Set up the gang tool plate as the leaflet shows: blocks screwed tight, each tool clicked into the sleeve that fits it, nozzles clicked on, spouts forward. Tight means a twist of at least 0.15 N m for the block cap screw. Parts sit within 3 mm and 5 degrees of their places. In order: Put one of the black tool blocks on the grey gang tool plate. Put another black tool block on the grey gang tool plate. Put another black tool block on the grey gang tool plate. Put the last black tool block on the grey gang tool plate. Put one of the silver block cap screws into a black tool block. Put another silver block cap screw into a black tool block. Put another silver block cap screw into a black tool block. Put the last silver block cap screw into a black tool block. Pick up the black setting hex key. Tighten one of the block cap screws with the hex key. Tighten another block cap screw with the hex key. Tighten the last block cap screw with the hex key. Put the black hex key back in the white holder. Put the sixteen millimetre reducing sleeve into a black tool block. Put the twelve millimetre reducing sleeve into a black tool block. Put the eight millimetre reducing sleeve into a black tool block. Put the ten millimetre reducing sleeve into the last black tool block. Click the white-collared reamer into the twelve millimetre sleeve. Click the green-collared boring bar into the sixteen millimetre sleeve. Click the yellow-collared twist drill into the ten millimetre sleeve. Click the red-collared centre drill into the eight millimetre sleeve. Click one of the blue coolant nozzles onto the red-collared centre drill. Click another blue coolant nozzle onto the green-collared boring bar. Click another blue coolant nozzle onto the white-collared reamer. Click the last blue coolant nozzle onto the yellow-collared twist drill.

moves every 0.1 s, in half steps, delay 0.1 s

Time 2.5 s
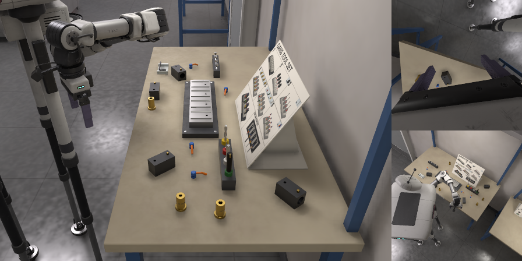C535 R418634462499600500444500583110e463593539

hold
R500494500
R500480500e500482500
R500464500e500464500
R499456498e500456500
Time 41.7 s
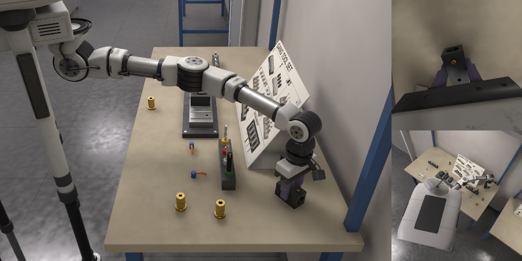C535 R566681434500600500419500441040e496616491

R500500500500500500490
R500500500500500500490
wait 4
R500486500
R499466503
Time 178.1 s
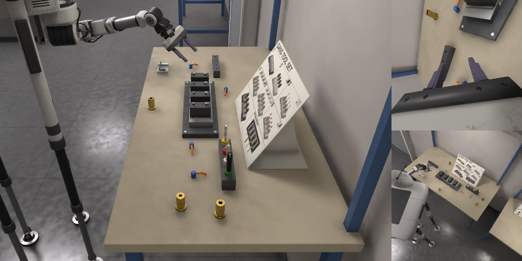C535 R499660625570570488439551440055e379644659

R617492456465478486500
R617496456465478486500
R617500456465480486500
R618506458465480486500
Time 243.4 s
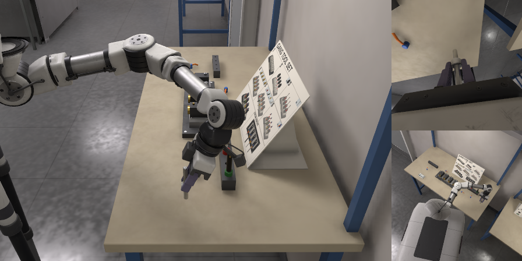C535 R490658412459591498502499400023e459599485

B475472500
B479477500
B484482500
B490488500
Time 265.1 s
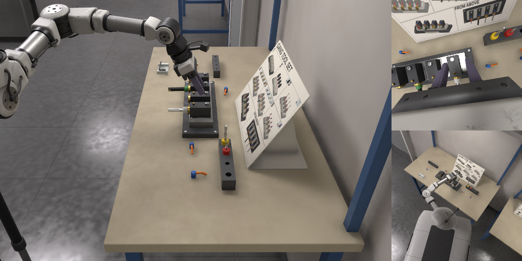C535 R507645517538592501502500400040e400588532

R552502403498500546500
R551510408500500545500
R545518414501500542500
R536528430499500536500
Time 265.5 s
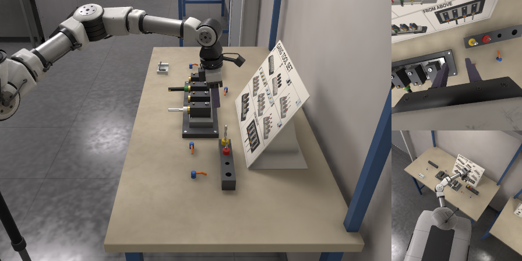C535 R518646496504600500502500400040e430588511

R524534452498500527500
R513530475500500519500
R505524490502500511500
hold
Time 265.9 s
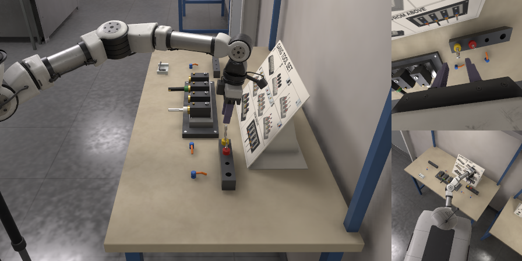C535 R522653487485599500502500400040e442594499

R500504500
hold
hold
hold
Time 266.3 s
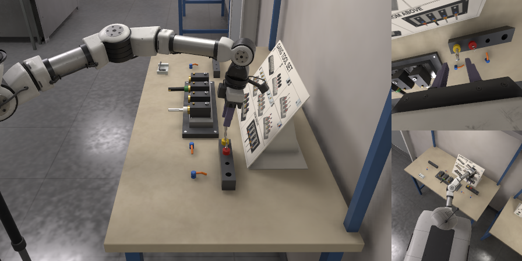C535 R522654487485599500502501400040e442595499

hold
hold
R501500502
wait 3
R501514497497502499500
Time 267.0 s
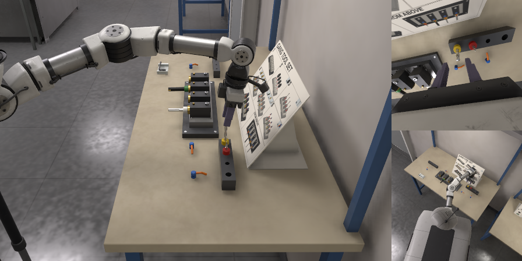C535 R522654487485599500502501400040e442595499

R501532494496502500500
R501550494
R501560497
R500562500
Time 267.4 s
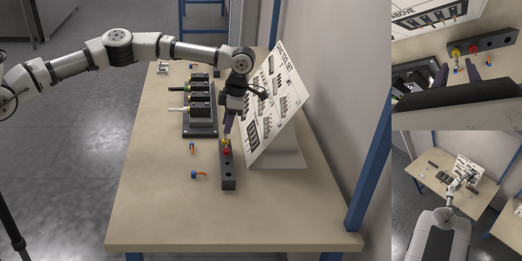C535 R522664486484599498501499400040e442600499

R500558500
R500544500
R500528500
R500512500
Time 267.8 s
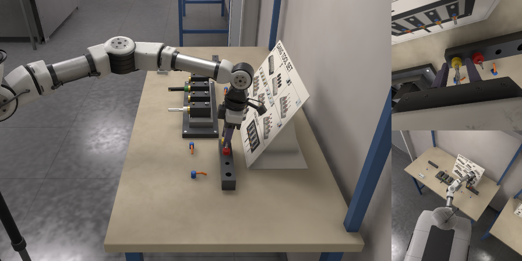C535 R522674486484599498501499400040e443605499

R500504500
hold
R500500500500500500460
hold
R500500500
hold
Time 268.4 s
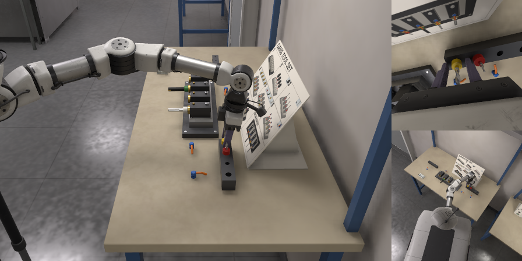C535 R522674486484599499501499400040e443605499

hold
hold
hold
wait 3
R500486500e497486499
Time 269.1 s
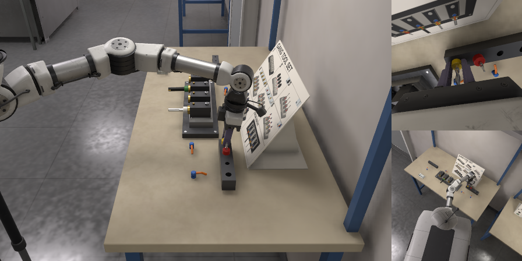C535 R522674486484599499501499400023e443605499

R500472500
R500460500
R500454500
R500450500
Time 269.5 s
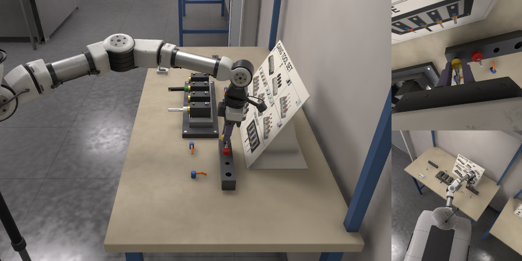C535 R522668486484599499501499400023e442600499

R498450501499500498500
R495448508500500488500
R489448516501500476500
R474454533501500461500
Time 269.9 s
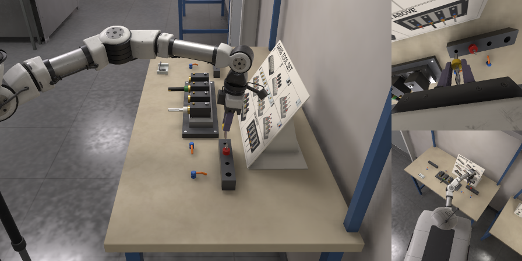C535 R522656487491600499501499400023e436593506

R459462547499500451500
R446472560500500443500
R440480569501500438500
R435486572500500433500
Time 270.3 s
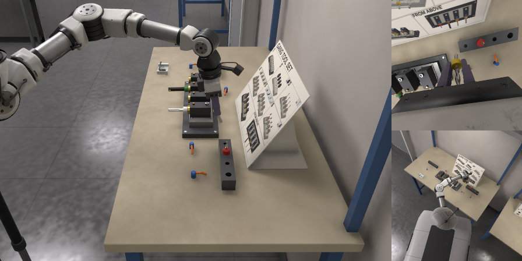C535 R512649499529596500501500400023e405585529

R433490573499500432500
R433496573500500433500
R433500573500500433500
R433502573500500433500
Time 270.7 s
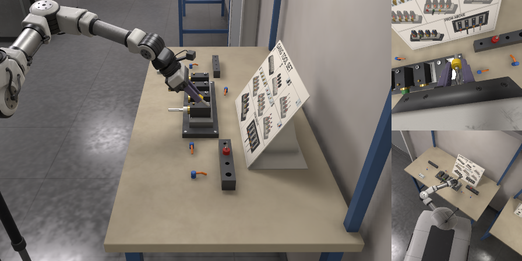C535 R498647515572569501501500400023e365595540

R434504575500500433500
R435514577500500436500
R436526579501500442500
R442544577501500461500
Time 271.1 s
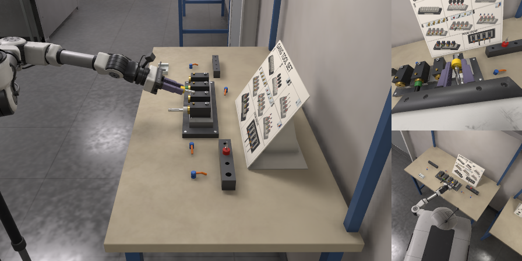C535 R483650532596528501501499400023e334629534

R452562571
R472570556501500497500
R493566538
R507552519
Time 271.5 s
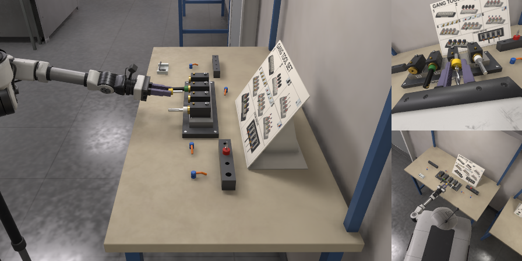C535 R474663546599516500501500400023e331629532

R510534508
R507518503
hold
hold
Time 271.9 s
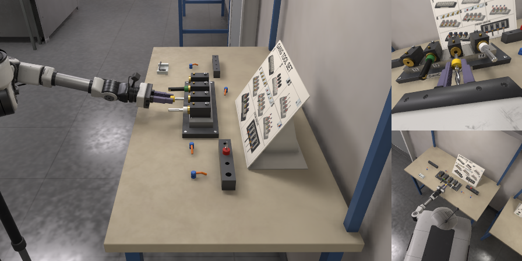C535 R476669548599516501501500400023e333632533

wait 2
R507498500
R514498500
R515498502
R511498502
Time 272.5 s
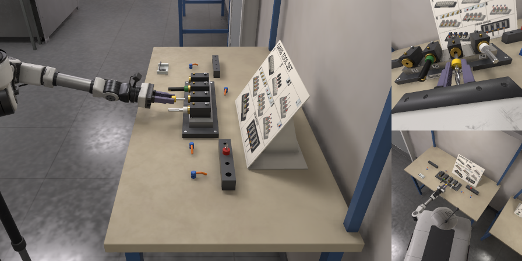C535 R478669548599516501501500400023e335632533

R509500499
R509500499
R509500499
R507500500
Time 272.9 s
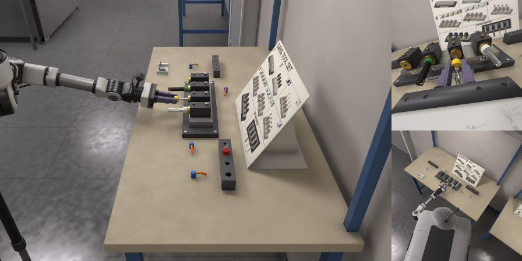C535 R480669548599516501501500400023e337633534

hold
hold
hold
R506500501
R513500501
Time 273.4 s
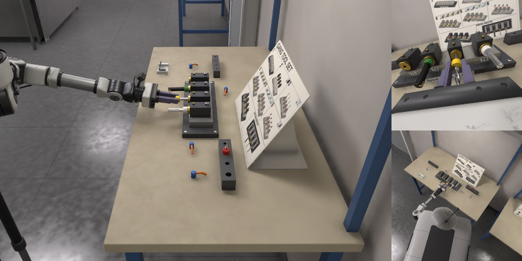C535 R481669548599516501501500400023e338633534

R519500500
R523500499
R524500501
R520500502
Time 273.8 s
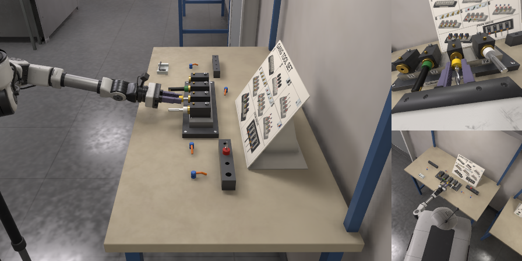C535 R485669548599516501501500400023e342635535

R517500501
R514500500
R512500500
R510500501
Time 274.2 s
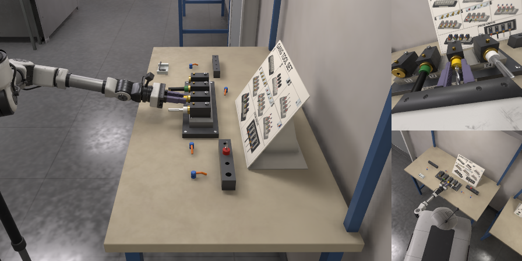C535 R489669548599516501501500400023e345636535

hold
R510500501
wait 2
R506500501500500500517
R503500501
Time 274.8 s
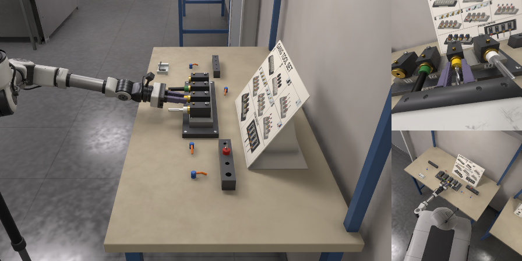C535 R489669548599516500501500400023e345635536

hold
hold
hold
R498500501
hold
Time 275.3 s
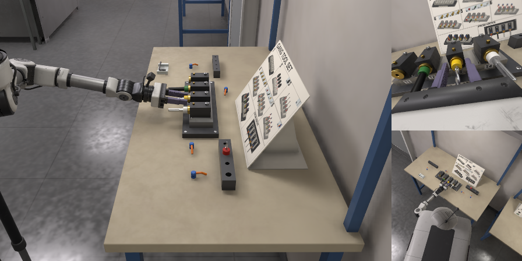C535 R489669548599516500501500400040e345635536

hold
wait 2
R493484500
R487468499
R484450489500500512500
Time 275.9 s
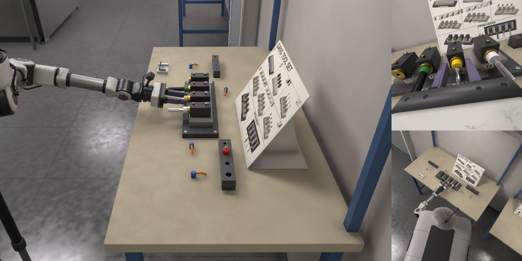C535 R488666548599516501501500400040e343633536

R487440475498500527500
R506442446499500543500
R531450421499500555500e575314517
R545464407499500562500e618310503
